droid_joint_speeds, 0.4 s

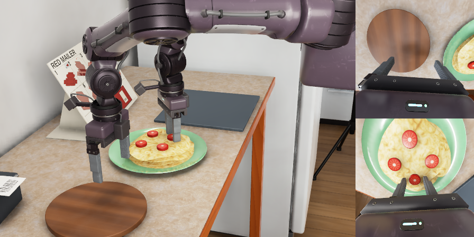R joints 88 11 -110 81 -69 1 117, 486 -21 52, 0 0 -100, 68 -73 0, 46. L joints 101 43 -121 90 -66 8 135, 517 262 97, 0 0 -100, -3 -100 0, 110. Torso joints 818. Base. Camera -18 1105 644, 36 -84 -41, -92 -38 -3

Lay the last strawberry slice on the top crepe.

[0.39, 0.28, -0.06, 0.37, -0.06, 0.24, 0.06, 0.22, 0.01, 0.00, 0.00, 0.00, -0.01, 0.00, 0.00, 0.00, -0.004, 0.000, 0.000, 0.000]
